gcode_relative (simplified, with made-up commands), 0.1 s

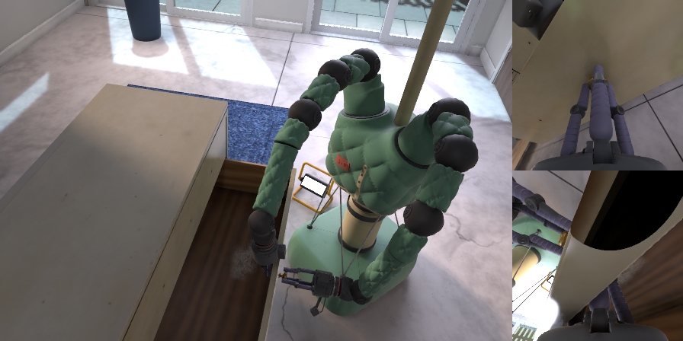R 602 106 544, -11 11 -99, 96 26 -8, 3. L 560 147 538, 71 -71 1, -68 -68 -25, 30. Camera 1100 679 1692, -43 -59 -68, -83 56 5

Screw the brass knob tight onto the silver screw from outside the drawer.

T1 G91 G1 X0.0 Y0.0 Z0.0 A0.0 B0.0 C0.0 S0.0
T2 G91 G1 X0.3 Y-0.2 Z-0.2 A8.8 B-8.4 C-0.6 S21.4
